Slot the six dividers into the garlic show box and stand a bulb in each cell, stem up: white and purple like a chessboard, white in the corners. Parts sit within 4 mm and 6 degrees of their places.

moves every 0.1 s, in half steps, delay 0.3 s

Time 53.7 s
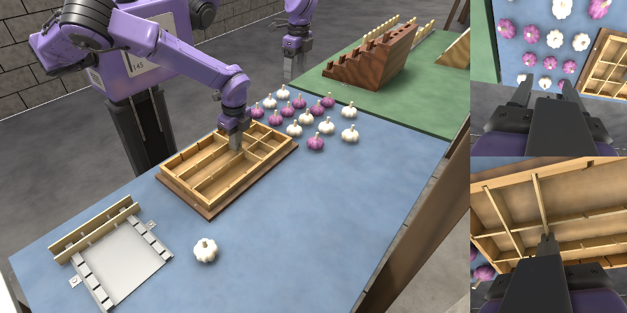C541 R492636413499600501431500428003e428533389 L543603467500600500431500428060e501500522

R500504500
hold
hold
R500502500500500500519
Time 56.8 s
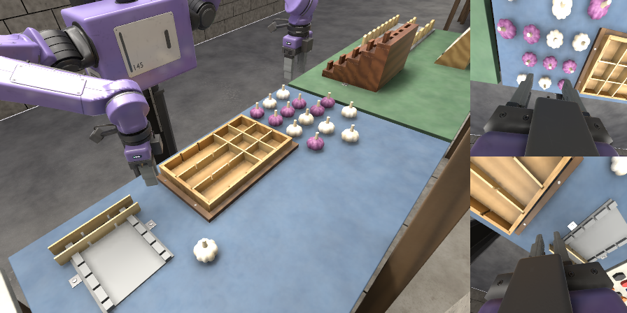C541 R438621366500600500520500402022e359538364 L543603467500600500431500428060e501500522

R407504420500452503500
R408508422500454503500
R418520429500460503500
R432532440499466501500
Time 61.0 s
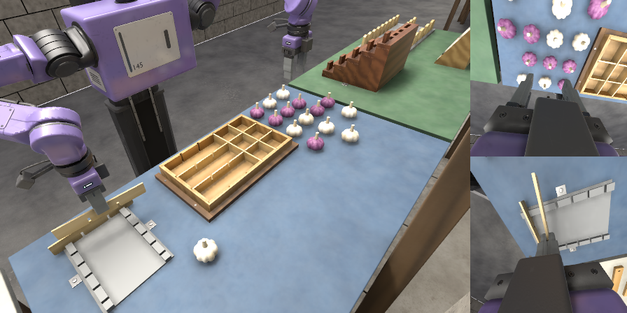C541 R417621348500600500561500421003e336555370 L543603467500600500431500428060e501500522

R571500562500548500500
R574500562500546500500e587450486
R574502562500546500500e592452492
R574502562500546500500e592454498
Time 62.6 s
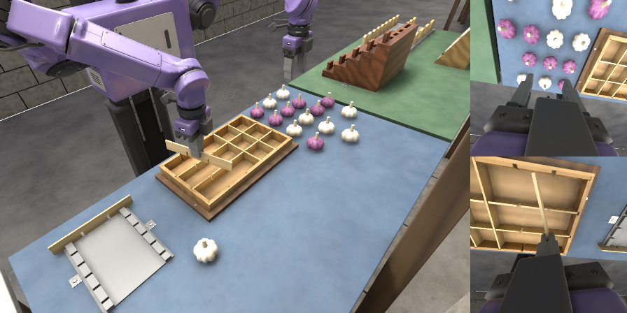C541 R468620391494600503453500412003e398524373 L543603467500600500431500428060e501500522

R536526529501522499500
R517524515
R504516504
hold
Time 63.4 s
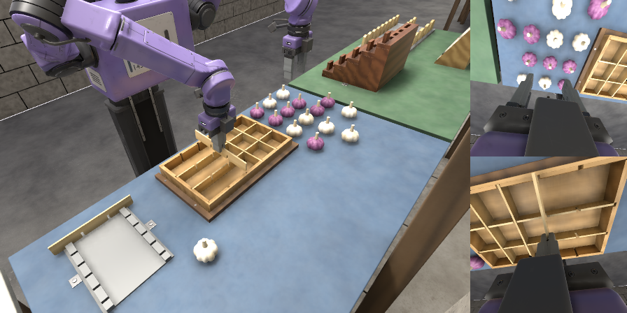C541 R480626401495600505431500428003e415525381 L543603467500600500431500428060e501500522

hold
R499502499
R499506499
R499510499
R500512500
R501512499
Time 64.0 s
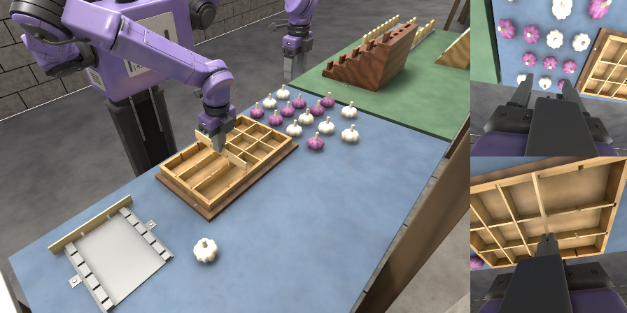C541 R480626401495600505431500427003e415525381 L543603467500600500431500428060e501500522

R503512497499502499500
R503512497
R503512497
R502512496500500500500
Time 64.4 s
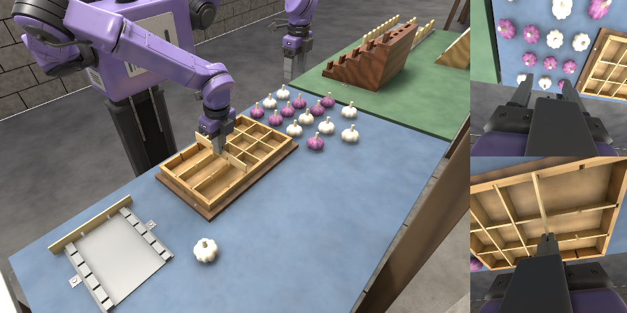C541 R480628401495600505431500427003e415526381 L543603467500600500431500428060e501500522

R502514496
R502514496499500499500
R501500499500500500500
R503496497
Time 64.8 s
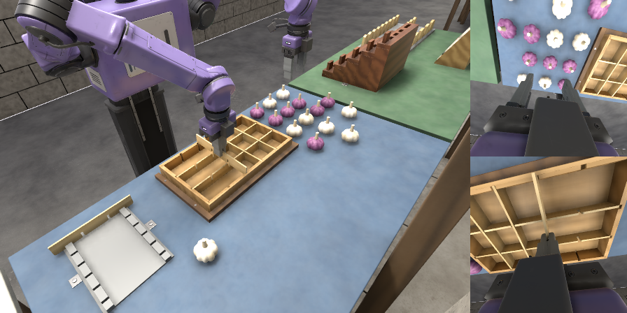C541 R480630401496600504431500428003e416527381 L543603468500600500431500428060e501500522

hold
hold
hold
hold
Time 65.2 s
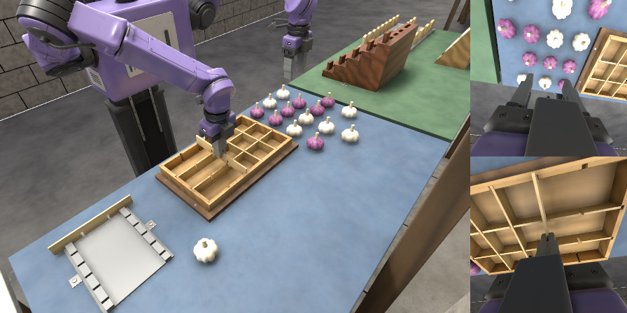C541 R480630401495600505431500428003e417527381 L543603468500600500431500428060e501500522

R504498496
R503498497
hold
R501498499499500499500
hold
R501500499
R501506499
R502510496
R502512496497498497500
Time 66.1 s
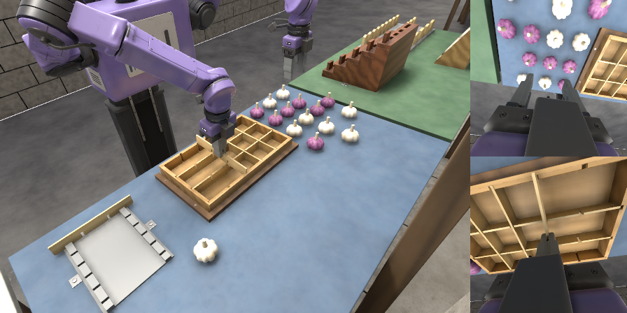C541 R480630401495600505431500428003e417527381 L543603467500600500431500428060e501500522

R502514496496500496500
R503514497494500494500
R504514496494500494500
R504514496494500494500
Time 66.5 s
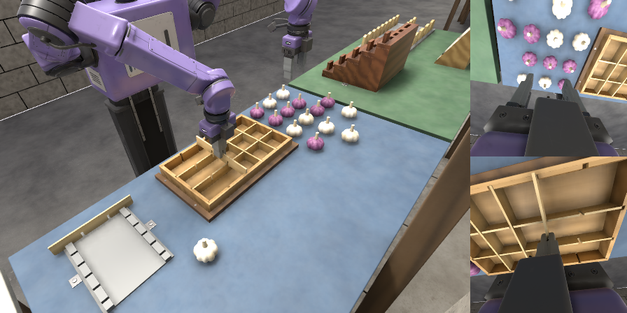C541 R480631401496600504431500428003e417527381 L543603468500600500431500428060e501500522

R504514496494500494500
R503514494496500496500
R503514494497500497500
R504514493
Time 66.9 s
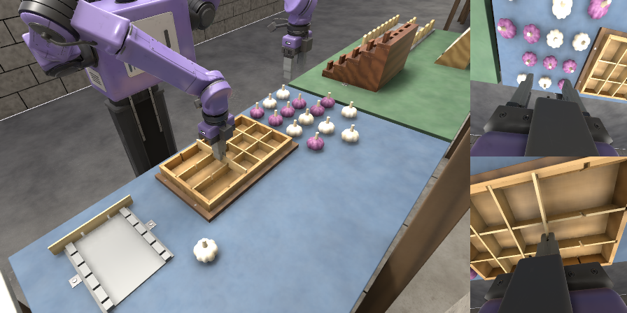C541 R480634401500600500431500428003e418526383 L543603468500600500431500428060e501500522

R506516494499500499500
R506514494
R504512493
R501502499
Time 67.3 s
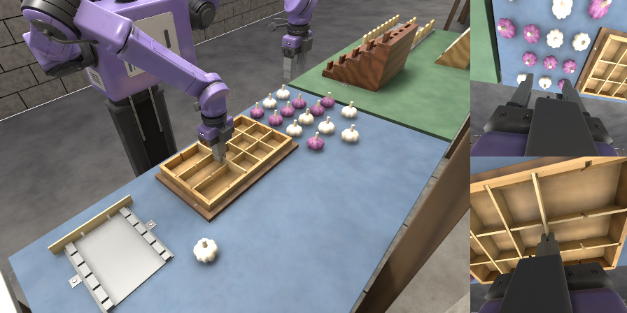C541 R480636401502600498431500428003e419526383 L543603468500600500431500428060e501500522

R504500496
hold
hold
hold
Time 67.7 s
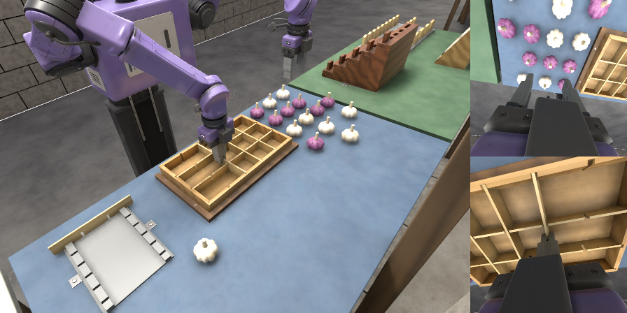C541 R480637401502600499431500428003e419527383 L543603468500600500431500428060e501500522

hold
R501500499500500500500
hold
hold
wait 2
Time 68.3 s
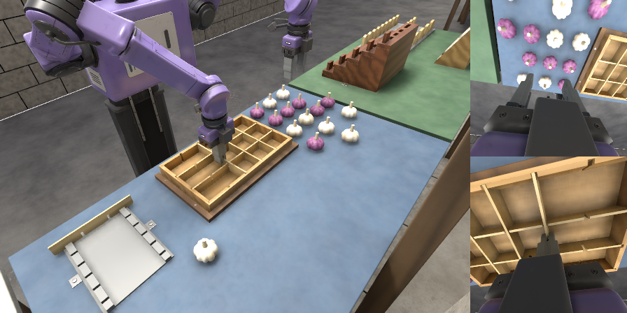C541 R480637401502600499431500428003e419526384 L543603468500600500431500428060e501500522

R500500500
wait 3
R501500499500500500519
R502500496
R503500494499500499500
hold
hold
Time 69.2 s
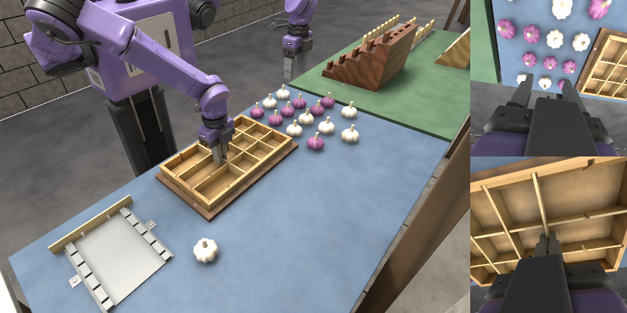C541 R480637401502600498431500428021e419526384 L543603467500600500431500428060e501500522

R500498500
R500494500
R500480500
R496460498501498501500
R483434488501492501500
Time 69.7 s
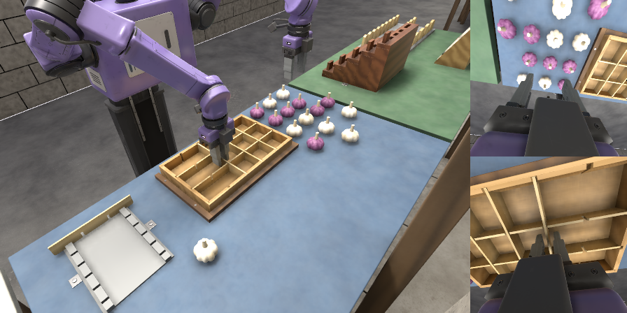C541 R481637400502600498431500428022e419526384 L543603467500600500431500428060e501500522

R465420475500482500500e433464476
R443432461500470500500e413472461
R426458449500460500500e405488453
R416482442500454503500e403502451
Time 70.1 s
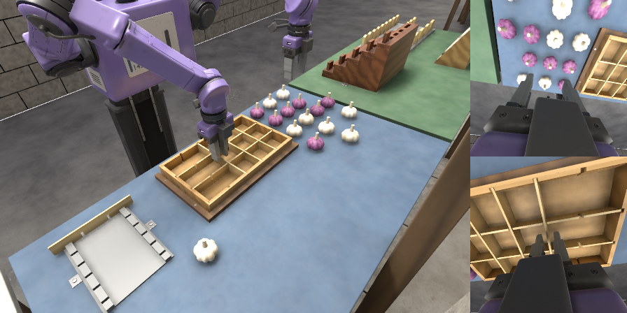C541 R480631400502600498432500427022e416523384 L543603467500600500431500428060e501500522

R414494439500454503500e402512453
R414498439500454503500e401518457
R412500440500454503500e398524462
R412502440500452503500e395528468
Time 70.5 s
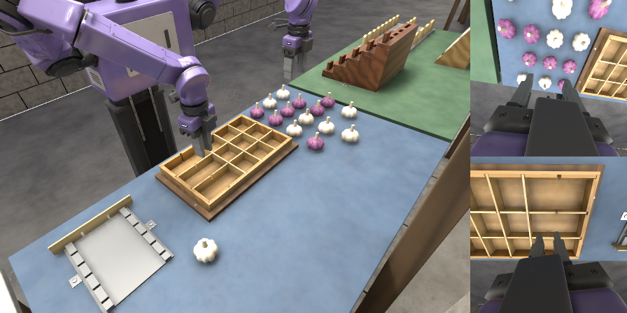C541 R469621392503600499449500414022e400519376 L543603467500600500431500428060e501500522

R412502440499452501500e393534475
R414502439499454501500e390538481
R414502439499454501500e391544488
R412502440500454503500e393550495
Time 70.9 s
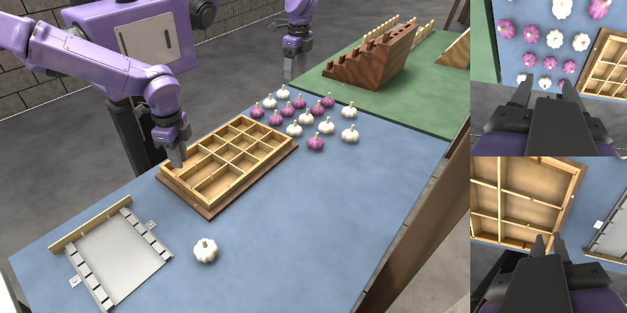C541 R454621381502600500475500403022e381523369 L543603467500600500431500428060e501500522

R412502440500454503500e391556502
R412502440498454504500e394566508
R411502439497454503500e394576516
R411502439497452503500e398590523
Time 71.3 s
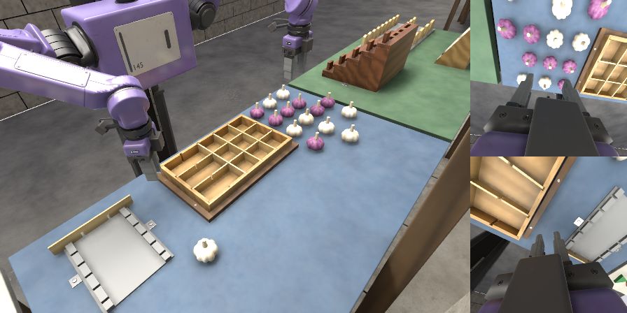C541 R439621371502600500503500400022e361531366 L543603467500600500431500428060e501500522

R412502440500452503500e405618528
R415502440500452503500e414638535
R414504439500454503500e430640542
R414510439497454503500e445626550
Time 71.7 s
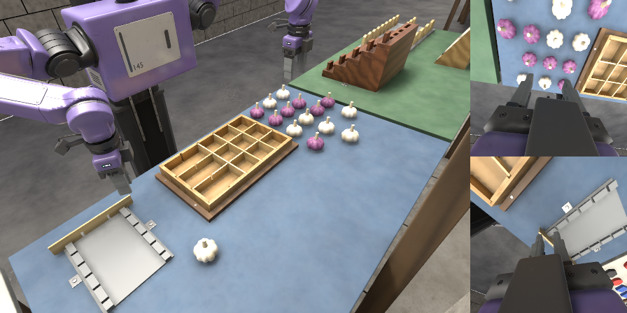C541 R423621360502600500531499405022e342544369 L543603467500600500431500428060e501500522

R415518443497458503500
R427528453498464504500
R444536465498472504500
R468536478
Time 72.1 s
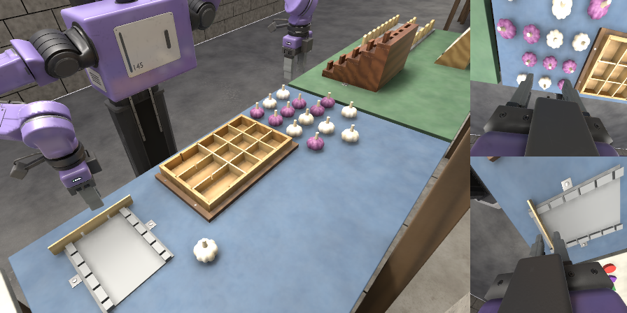C541 R409621350502600500557499418022e328568376 L543603467500600500431500428060e501500523

R483528488499492501500
R496514496
hold
R500502500
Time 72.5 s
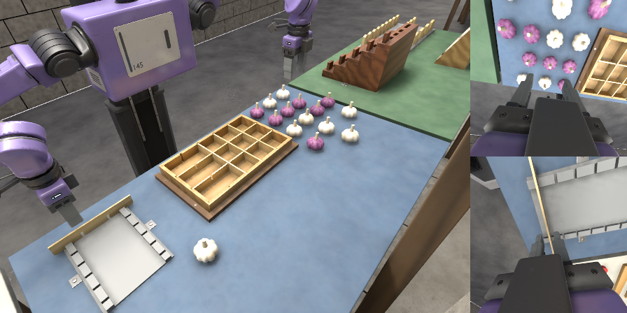C541 R398627343501600500571499430022e324580382 L543603467500600500431500428060e501500522

hold
hold
hold
hold
R507504507
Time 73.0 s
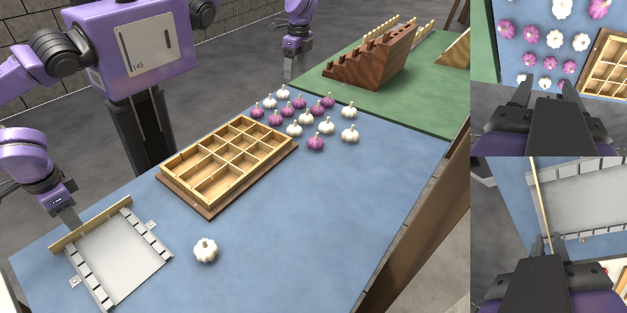C541 R398629342500600499572499430022e324580383 L543603467500600500431500428060e501500522

R514510514
R525518526
R530524535
R526532530500498500500e509492489
R518536519
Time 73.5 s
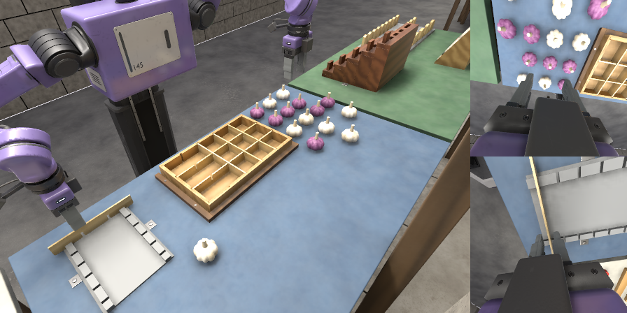C541 R399630344500600499572499430022e324580382 L543603467500600500431500428060e501500522

R508532509
R503524503e500492497
Re500488497
hold
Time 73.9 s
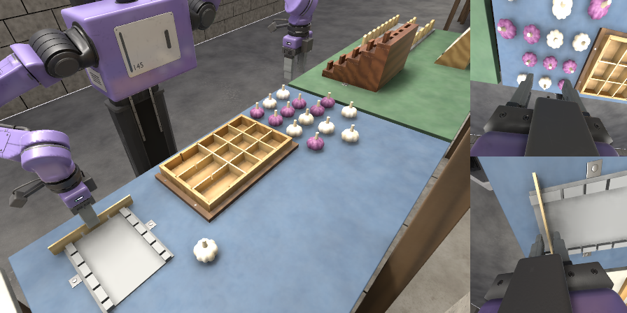C541 R403635348500600499572500431022e326578380 L543603467500600500431500428060e501500522

R500500500
hold
hold
R500500500500500500478
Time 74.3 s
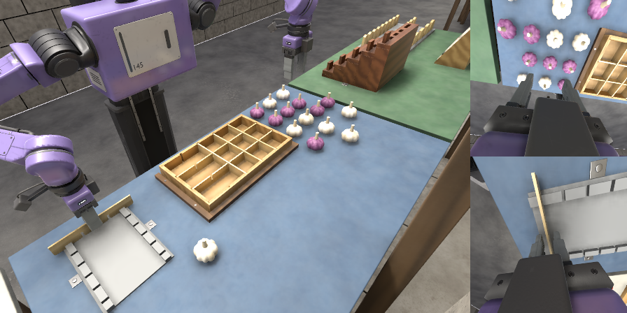C541 R404638349500600499572499431022e326576380 L543603467500600500431500428060e501500522

hold
hold
hold
hold
hold
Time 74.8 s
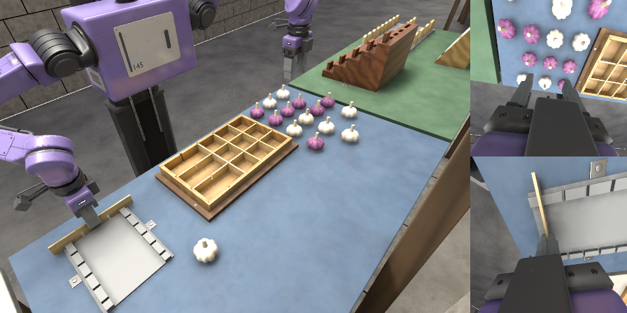C541 R404638349500600499572499431003e326576380 L543603467500600500431500428060e501500522

R500484500 L490508493500500500472
R501464501 L479520484
R506434503500504500500 L461542468
R513416507500510500500 L447560456
R531422518501522501500 L442572451
R549444531501534501500 L443574452
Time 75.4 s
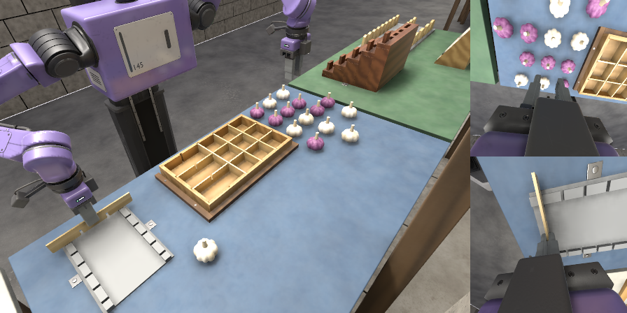C541 R404634349501600499572499431003e326576380 L541605466500600500431500428032e501500521

R561468538501542501500 L456570462
R567484541501546499500 L468562475
R568494543501546499500 L482546487
R568498543500546497500 L490530493
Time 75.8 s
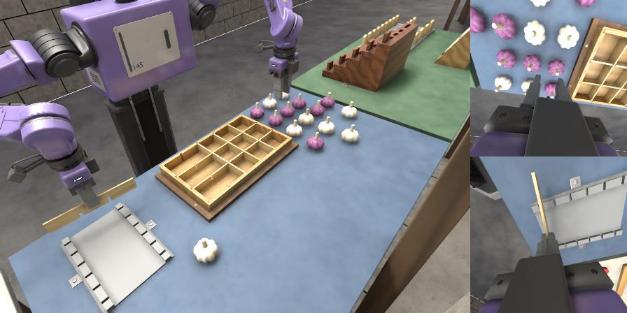C541 R410622352500600499561500421003e328568376 L531617457500600500431500428032e502502510

R568500543500546500500
R567500541500546500500 L499506499
R567500541500546500500
R567500541500546500500
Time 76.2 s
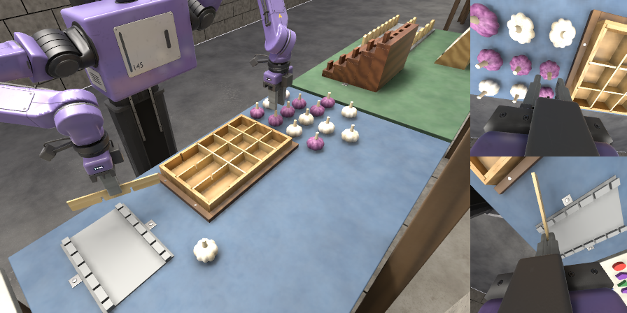C541 R421620359499600499537500407003e338550369 L528625455500600500431500428032e504504501

R567500541501548501500e589448492
R567500541501548501500e591456496
R567500541501546501500e590460502
R567500541500546500500e589464506
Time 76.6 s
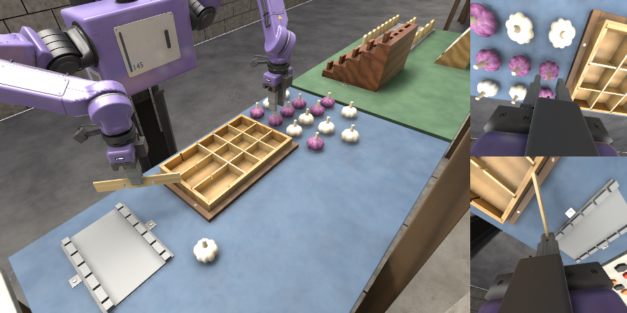C541 R433620367498600499510499400003e354536366 L528626455500600500431500428032e504505501

R567500541501546501500e587468510
R567498541501546501500e586472515
R567500541501546501500e584476519
R568500543501546501500e582480522
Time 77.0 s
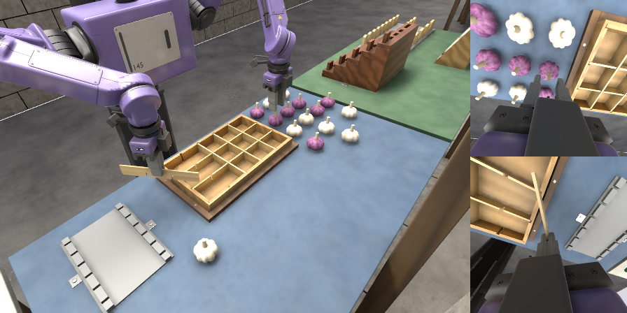C541 R445620374496600500481500402003e370528366 L528626455500600500431500428032e504505501

R568504543501546501500e580486523
R567506541501546501500e579492524
R561514538500542500500
R553522532500538500500
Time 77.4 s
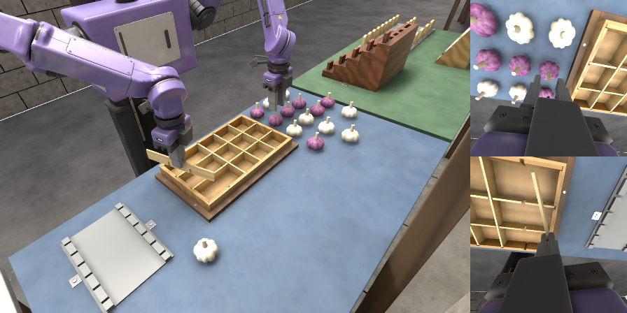C541 R457620381495600502454500411003e386524369 L528626455500600500431500428032e504505501

R535526522501524499500
R518524510501512499500
R506516503
R500508500
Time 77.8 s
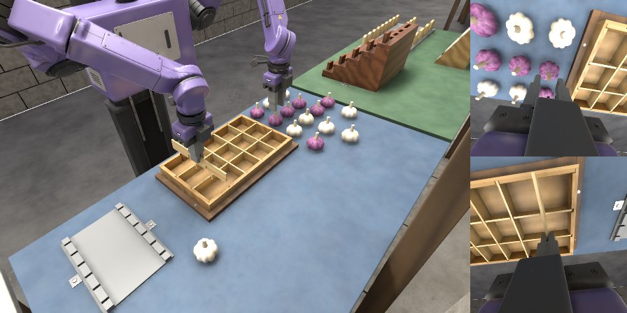C541 R467623388495600504433499426003e399522374 L528626455500600500431500428032e504505501

hold
hold
hold
hold
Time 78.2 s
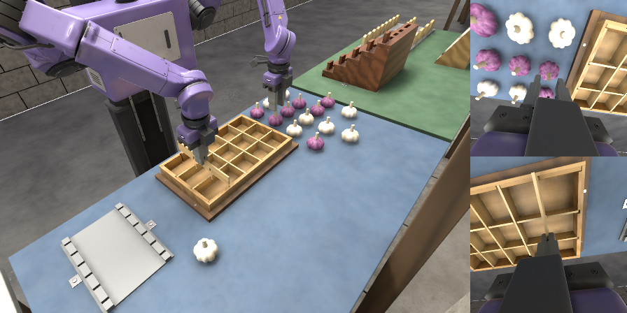C541 R469626389495600505431500428003e403524374 L528626455500600500431500428032e504505501

hold
R500502500
R499506501
R499510501
R499512501
R500512500
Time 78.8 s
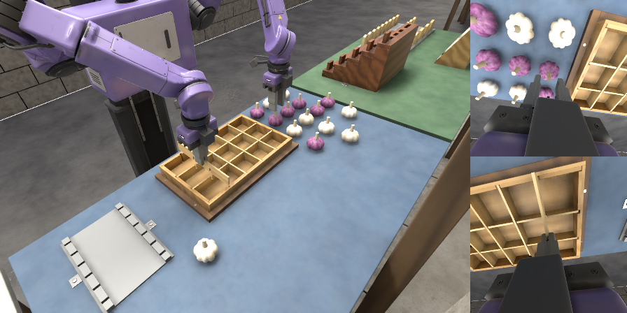C541 R469626389495600505431500427003e403524374 L528626455500600500431500428032e504505501

R501512499
R503510497
R503512497
R501512499
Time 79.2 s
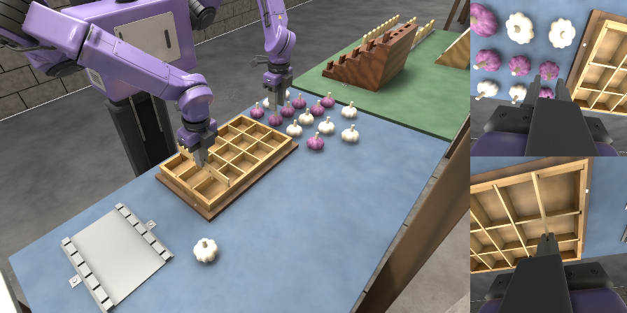C541 R468628389495600505431500427003e404525374 L528626455500600500431500428032e504505501

R501514499
R501514499499500499500
R501514499497500497500
R501514499e500506497
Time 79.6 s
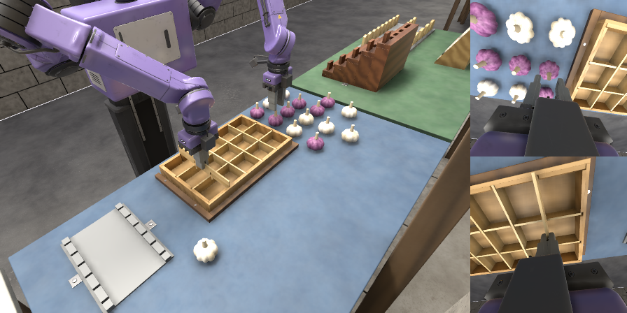C541 R469630389495600505431500427003e404525374 L528626455500600500431500428032e504505501

R501514499497500497500e500506497
R500514500497502497500
R500512500496500496500
R499512499497500497500
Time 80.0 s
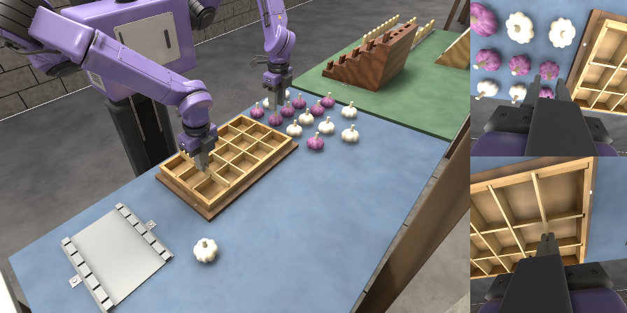C541 R469632389497600503431500427003e405526374 L528626455500600500431500428032e504505501

R500512500497500497500
R500512500
R500512500499500499500
R500512500
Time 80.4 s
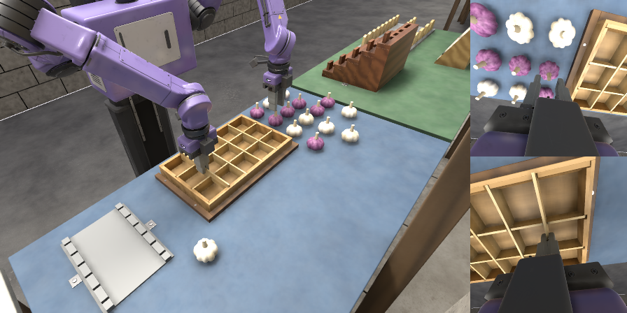C541 R468635389499600501431500428003e406526374 L528626455500600500431500428032e504505501

R500512500
hold
hold
R500502500
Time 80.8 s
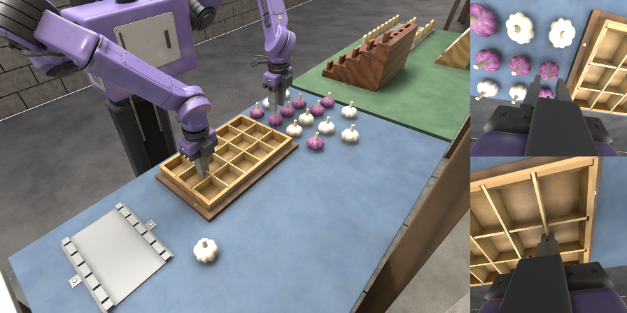C541 R468637389500600500431500428003e407527375 L528626455500600500431500428032e504505501

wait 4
R500504500
hold
hold
R500500500
hold
hold
hold
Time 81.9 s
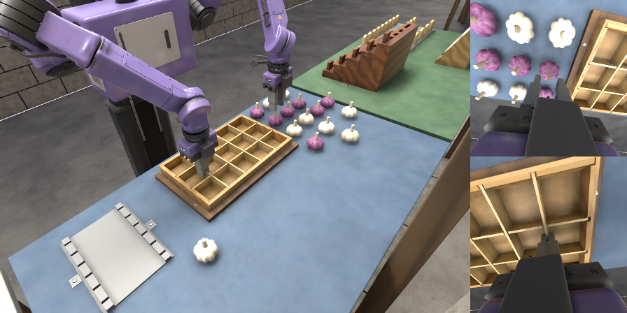C541 R469637389500600500431500428003e407527375 L528626455500600500431500428032e504505501

R500502500500500500519 L500508500
L500516500
L499528499
R500500500 L499532499
R500490500 L499528499
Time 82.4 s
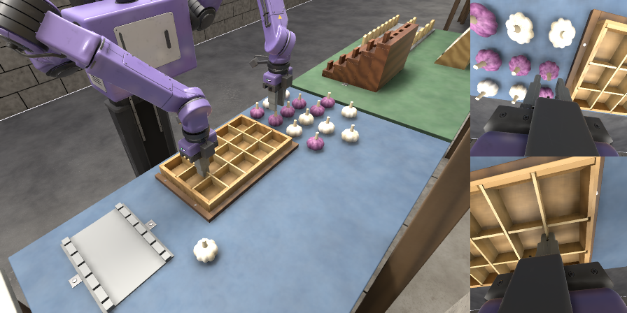C541 R469637389500600500431500428003e407527375 L528626455500600500431500428032e504505501

R500472497 L500518500
R500442492 L500510500
R502420482499500499510e459468500 L499504501500500500475
R504426449e455484491
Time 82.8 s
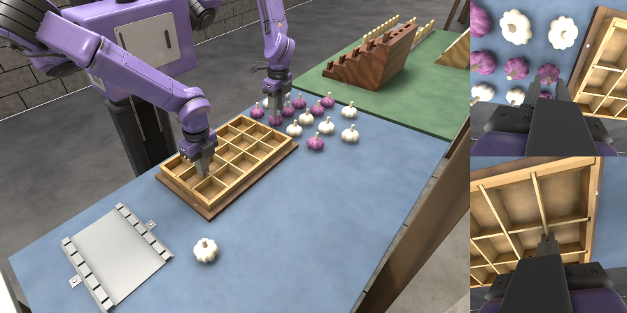C541 R469637389500600500431500428008e407527375 L528631454500600500431500428032e506507498

R508448415e461504479
R510474386e472524474
R510490377e484532474 L501498499
R511498376e492538474 L501486499500500500497
